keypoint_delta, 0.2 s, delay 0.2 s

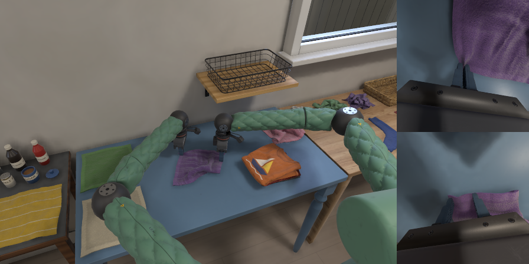R 106 918 923, 0 100 0, -14 0 -99, 44. L -96 918 949, 0 100 0, -13 0 -99, 4. Base. Camera 1714, -1 64 77, 100 1 0

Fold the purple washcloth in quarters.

R500504496498499490501499510 L500503500501500504500500495 B500500500
